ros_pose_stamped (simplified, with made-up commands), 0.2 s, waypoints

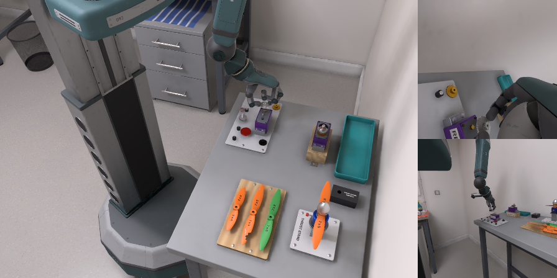R 395 230 70, 18 -12 -98, 65 76 2, 10, tips 17 29 106, 18 64 108, 6 45 63. Base. Camera 869 -433 844, -49 45 -75, 72 69 -6
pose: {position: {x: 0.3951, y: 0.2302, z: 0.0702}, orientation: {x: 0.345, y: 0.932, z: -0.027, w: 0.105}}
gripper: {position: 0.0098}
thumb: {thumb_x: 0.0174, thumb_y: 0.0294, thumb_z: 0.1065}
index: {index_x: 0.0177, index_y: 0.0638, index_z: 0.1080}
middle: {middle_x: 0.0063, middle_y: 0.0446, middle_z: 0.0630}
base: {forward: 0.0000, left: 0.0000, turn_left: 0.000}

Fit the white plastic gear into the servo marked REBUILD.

pose: {position: {x: 0.4043, y: 0.2205, z: 0.0701}, orientation: {x: 0.357, y: 0.928, z: -0.029, w: 0.105}}
gripper: {position: 0.0000}
thumb: {thumb_x: 0.0175, thumb_y: 0.0343, thumb_z: 0.1041}
index: {index_x: 0.0188, index_y: 0.0578, index_z: 0.1055}
middle: {middle_x: 0.0063, middle_y: 0.0449, middle_z: 0.0630}
